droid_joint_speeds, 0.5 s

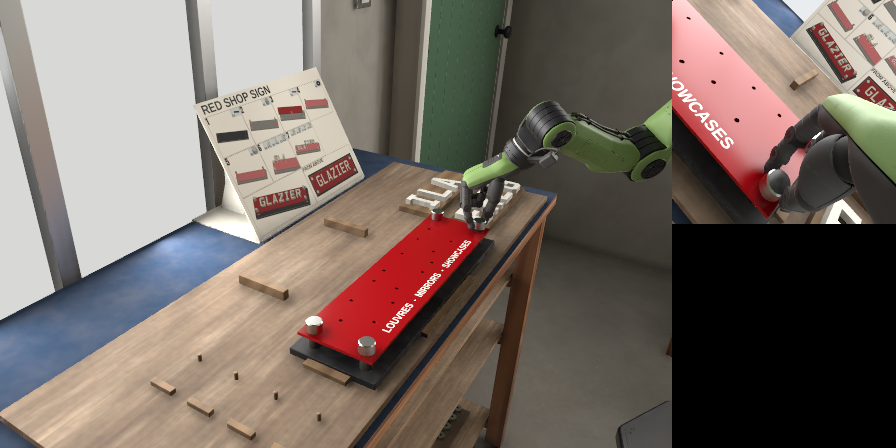R joints 23 24 92 -87 39, 574 -375 70, 0 0 -100, 74 -68 0, 0, tips 2 36 125, 27 58 127, 6 45 69, -10 42 62. Torso joints 739. Base. Camera 1312 389 579, -43 -78 -45, -88 48 1

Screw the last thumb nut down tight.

[0.00, 0.00, 0.00, 0.00, 0.00, 1.00, 0.009, -0.002, -0.004, -0.008, 0.005, -0.001, 0.000, 0.000, 0.000, 0.000, 0.000, 0.000, 0.000, 0.000, 0.000, 0.000]
